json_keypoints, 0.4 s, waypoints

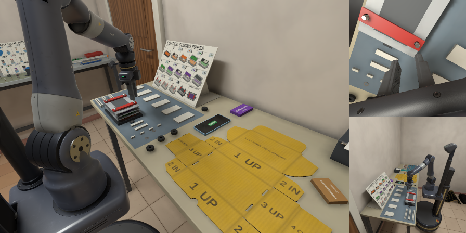R 377 259 113, 0 0 -100, 70 71 0, 26. Base. Camera 94 -477 445, 48 71 -51, 80 -59 -7
{"arm": {"points": [377.3, 259.4, 232.8, 361.0, 242.8, 112.9, 393.3, 275.8, 112.8]}, "base": [0.0, 0.0, 0.000]}

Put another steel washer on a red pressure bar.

{"arm": {"points": [372.3, 133.3, 181.8, 350.9, 124.2, 61.8, 393.2, 142.8, 61.8]}}
